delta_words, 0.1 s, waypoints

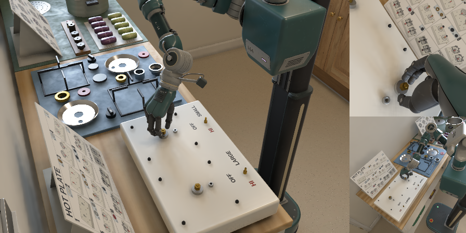R -51 806 889, 1 100 1, -61 2 -79, 27, tips 15 26 125, 24 68 125, 6 68 125, -10 40 66, -22 38 59. Base. Camera 1767, -1 65 76, 100 2 0

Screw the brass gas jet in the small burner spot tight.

R left 2 tipnear 1 ccw 37 tipright 1 close 1t500499500i501500500r500500500l500501501 B500501500
